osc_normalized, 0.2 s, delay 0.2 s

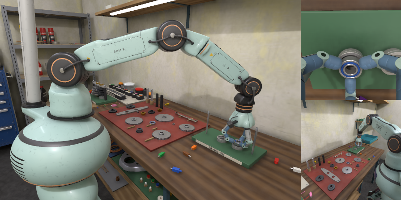R 401 -515 841, 0 -1 -100, 71 71 0, 29, tips 0 -23 132, 20 11 132, -19 10 132. Base. Camera -362 -630 1246, 76 58 -30, 61 -79 1

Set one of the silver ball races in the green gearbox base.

[0.001, -0.001, -0.020, 0.000, 0.000, 0.000, 0.80, 0.000, 0.000, 0.000, 0.000, 0.000, 0.000, 0.000, 0.000, 0.000, 0.000, 0.000, 0.000]
